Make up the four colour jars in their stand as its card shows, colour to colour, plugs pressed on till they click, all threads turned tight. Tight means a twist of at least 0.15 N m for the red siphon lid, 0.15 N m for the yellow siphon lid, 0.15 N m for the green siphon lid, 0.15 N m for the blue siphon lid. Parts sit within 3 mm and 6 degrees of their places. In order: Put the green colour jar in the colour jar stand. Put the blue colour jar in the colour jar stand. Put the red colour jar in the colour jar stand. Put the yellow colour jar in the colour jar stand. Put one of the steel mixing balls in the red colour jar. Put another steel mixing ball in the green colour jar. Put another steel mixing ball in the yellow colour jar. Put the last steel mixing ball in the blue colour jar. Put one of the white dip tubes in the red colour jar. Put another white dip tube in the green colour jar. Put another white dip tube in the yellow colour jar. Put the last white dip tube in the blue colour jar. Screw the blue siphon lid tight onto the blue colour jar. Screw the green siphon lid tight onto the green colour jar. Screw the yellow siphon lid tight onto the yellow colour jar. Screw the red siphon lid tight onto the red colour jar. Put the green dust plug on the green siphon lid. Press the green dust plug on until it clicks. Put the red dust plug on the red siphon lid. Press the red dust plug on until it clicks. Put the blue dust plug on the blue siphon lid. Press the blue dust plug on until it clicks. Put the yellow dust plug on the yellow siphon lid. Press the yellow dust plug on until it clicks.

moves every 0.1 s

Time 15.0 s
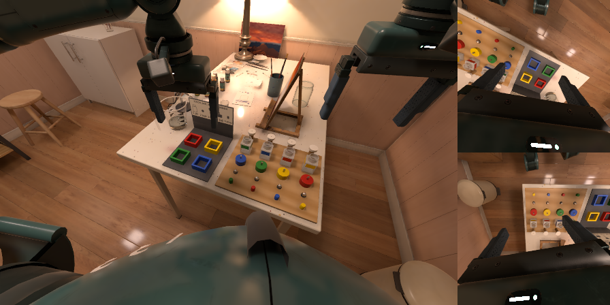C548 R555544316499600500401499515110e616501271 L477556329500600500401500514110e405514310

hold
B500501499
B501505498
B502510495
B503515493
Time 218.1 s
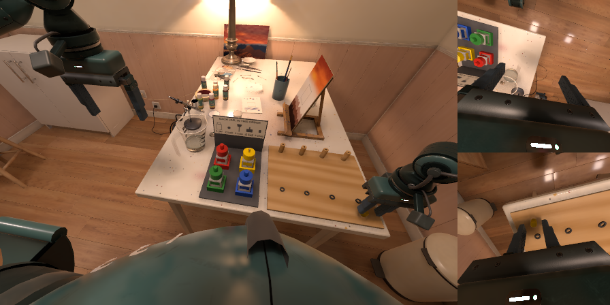C548 R596615305500600501401500516033e635534245 L436557335500600500401500514110e381524289

R500514500
R500507500
hold
hold
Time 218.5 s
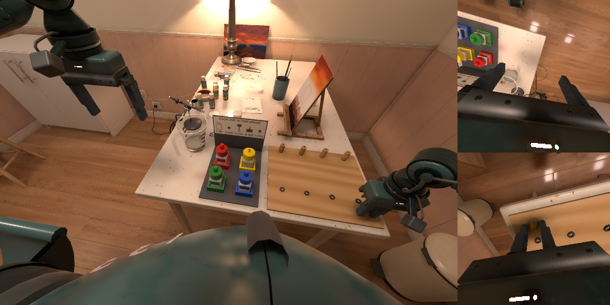C548 R596619305500600501401500516025e635535246 L436557335500600500401500514110e381524289

R500500500500500500485
hold
hold
hold
R500499500
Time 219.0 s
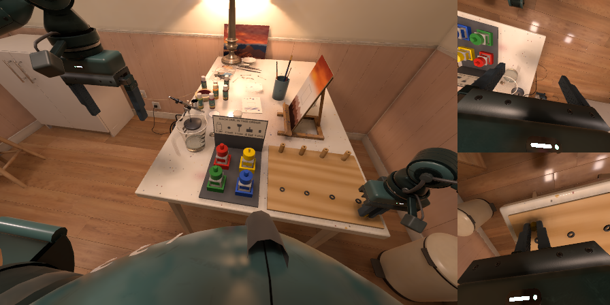C548 R596619305500600501401500516014e635535246 L436557335500600500401500514110e381524289

R500495500
R498490501
R488483507
R475479514
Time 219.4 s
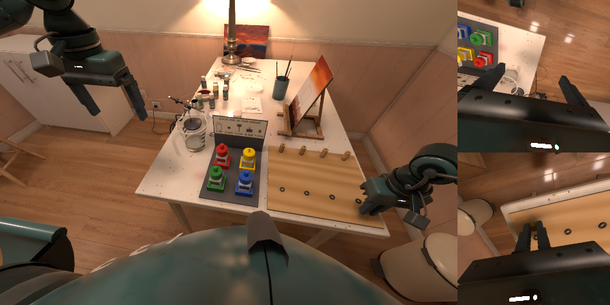C548 R594615306500600501401499516013e635534247 L436557335500600500401500514110e380524289

R463478520e490486537
R457479523
R454480525
R452481526
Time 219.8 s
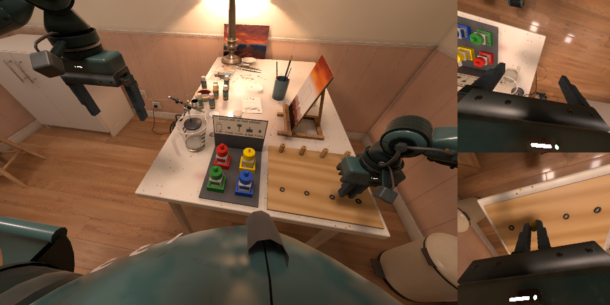C548 R577606315500600500401500516013e629529264 L436557335500600500401500514110e381524289

R452483526
R452484526e469486544
R452485526
R451486526
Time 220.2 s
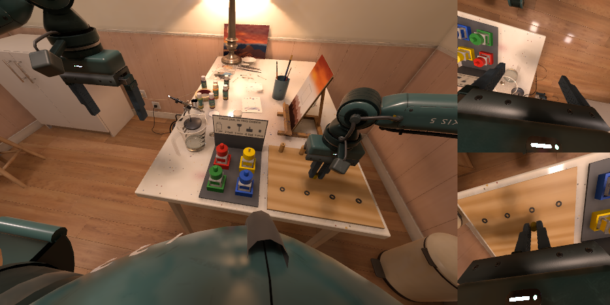C548 R560599324500600500401500516013e616523282 L436556335500600500401500514110e381524289

R451487526
R451488526
R451490527
R451492527
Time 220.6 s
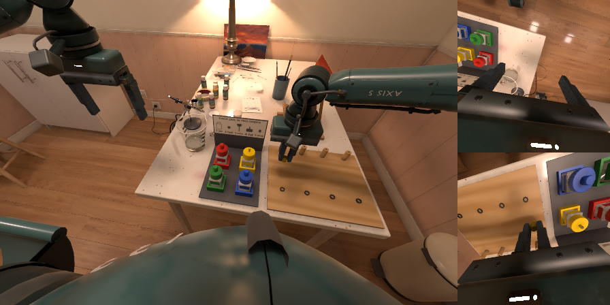C548 R539594334500600500401500516013e599522297 L436556335500600500401500514110e381524289

R452495526e454498524
R454498524
R464501520
R475504513500500501500
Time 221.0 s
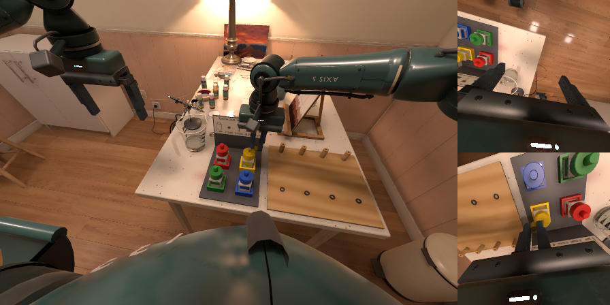C548 R518593345500600500401500516013e580522305 L436556335500600500401500514110e381524289

R488503507
R496502502
hold
hold
hold
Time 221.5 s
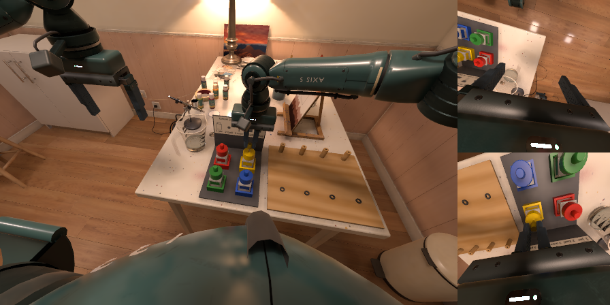C548 R514594347499600500401499516013e577524306 L436556335500600500401500514110e381524289

hold
hold
R501500500
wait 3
R500504501
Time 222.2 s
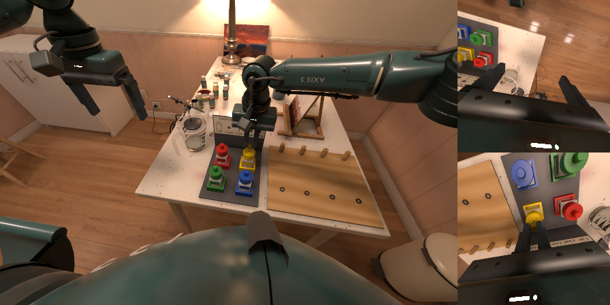C548 R515594347499600500401499516013e577524306 L436556335500600500401500514110e381524289

R500509502
R500512502
R500511501
R500508500
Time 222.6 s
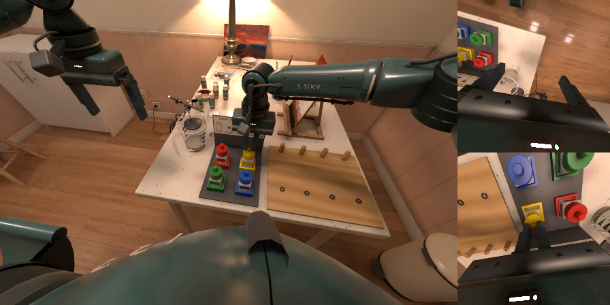C548 R515598347499600500401499516013e577526307 L436556335500600500401500514110e381524289

R500504500500500500510
R500502500500500500507
hold
R500500500
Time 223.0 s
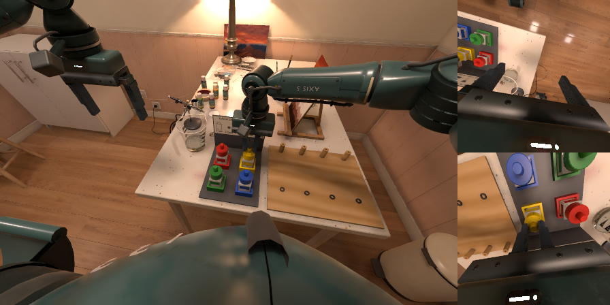C548 R515599347499600500401499516020e576527307 L436556335500600500401500514110e381524289

R500498500
R500493500
R500489500
R500490500
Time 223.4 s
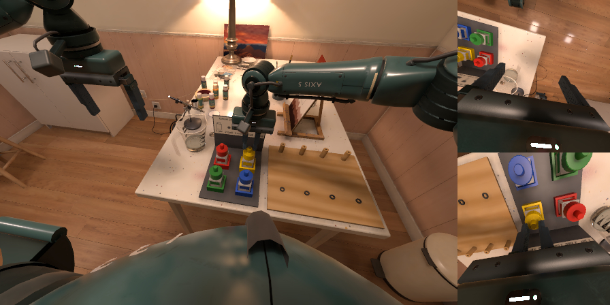C548 R515597348499600500401499516020e577525306 L436556335500600500401500514110e381524289

R500494500
hold
hold
R500500500500500500486
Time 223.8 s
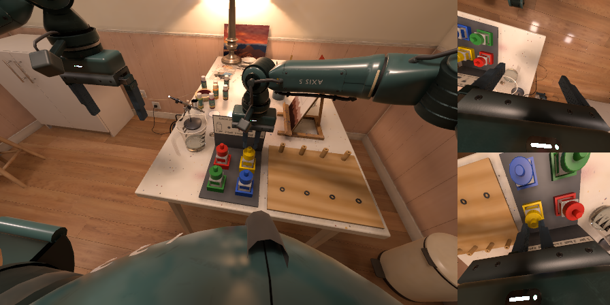C548 R515595348499600500401499516020e577525306 L436556335500600500401500514110e381524289

hold
hold
hold
R500501500
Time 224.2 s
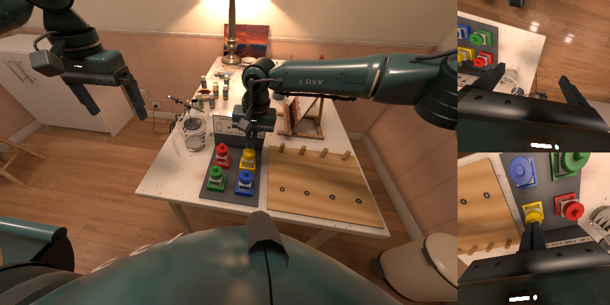C548 R515595348499600500401499516003e577525306 L436556335500600500401500514110e381524289

R500505500
R500510500
R500513500
R500516500
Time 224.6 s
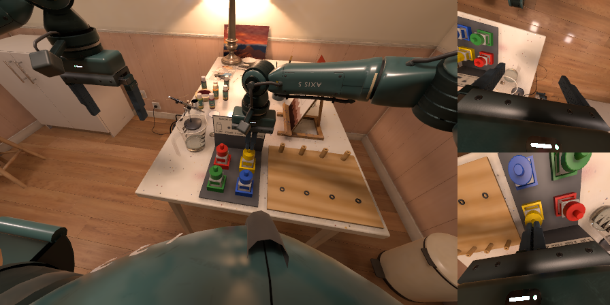C548 R515597348499600501401499516003e577526307 L436556335500600501401500514110e381524290

R500517500
R500517499
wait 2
R501507499
R502497498499499500540
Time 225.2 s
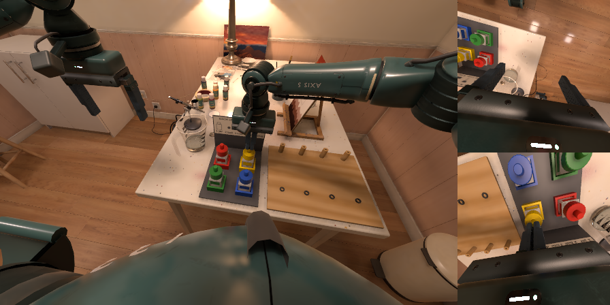C548 R515596348499600501401499516003e577526307 L436556335500600500401500514110e381524290

R509485493500500500540
R518474486500500500540
R528471478500500500540
R534475473500500500540e539480479
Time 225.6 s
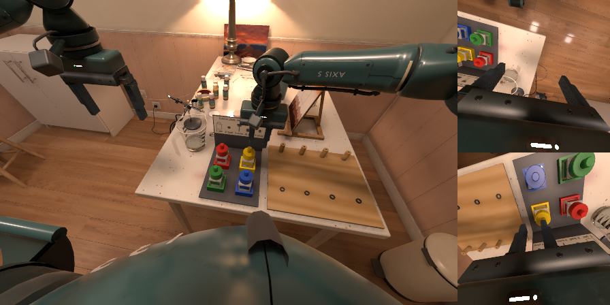C548 R521588342499600500401499516033e585520303 L436556335501600500401500514110e381524289

R537480471500500500537e540483476
R536485472
R529494477
R521499484
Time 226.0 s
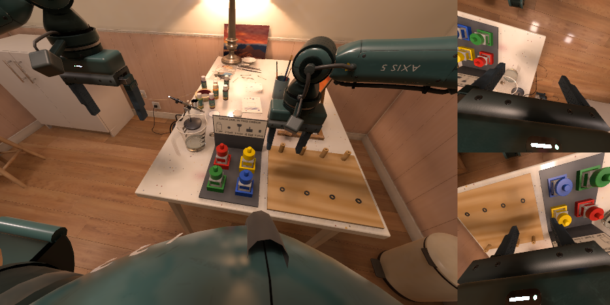C548 R536582332499600501401499516069e601516293 L436556335501600500401500514110e380524289

R511502492
hold
R500500500
R500500500
